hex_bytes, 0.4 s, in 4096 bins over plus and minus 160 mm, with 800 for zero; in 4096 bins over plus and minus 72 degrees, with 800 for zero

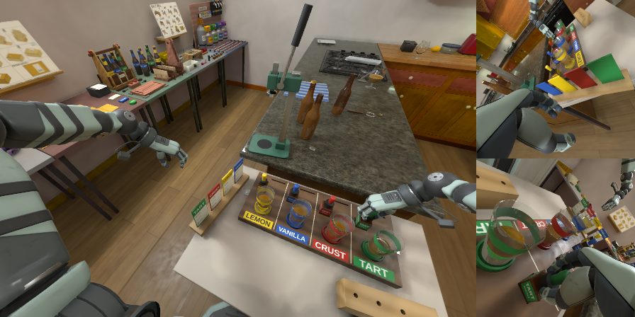R 440 553 270, 0 100 -1, -99 0 12, 21, tips 12 22 104, 20 56 105, 5 57 105, -9 36 47. L -225 453 414, 0 100 -1, -99 0 -13, 37, tips 13 -15 104, 20 -64 105, 5 -64 105, -9 -34 55. Base. Camera 641, 0 71 70, 100 0 0

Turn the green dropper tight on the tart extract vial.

8008018057F880DD01EBC8008008008008008008008008008008008008008008008008008008A3800800800800800800800800800800800800800800800
